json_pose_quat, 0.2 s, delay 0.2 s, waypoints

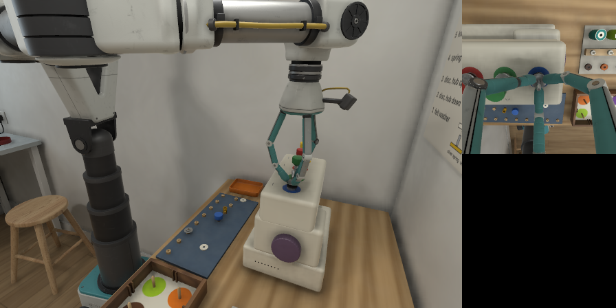R 644 -176 259, 0 0 -100, -66 -75 0, 13, tips 0 -12 198, 11 7 198, -11 7 199. Base. Camera 615 -671 500, -20 91 -36, 98 22 1
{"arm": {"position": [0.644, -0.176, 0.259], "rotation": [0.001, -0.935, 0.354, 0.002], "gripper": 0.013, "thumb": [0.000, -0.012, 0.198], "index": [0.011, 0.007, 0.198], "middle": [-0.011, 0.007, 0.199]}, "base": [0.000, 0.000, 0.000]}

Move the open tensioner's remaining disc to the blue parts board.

{"arm": {"position": [0.636, -0.174, 0.307], "rotation": [-0.002, -0.937, 0.348, 0.003], "gripper": 0.000, "thumb": [0.000, -0.001, 0.194], "index": [-0.005, -0.003, 0.192], "middle": [0.005, -0.003, 0.192]}, "base": [0.000, -0.001, 0.000]}
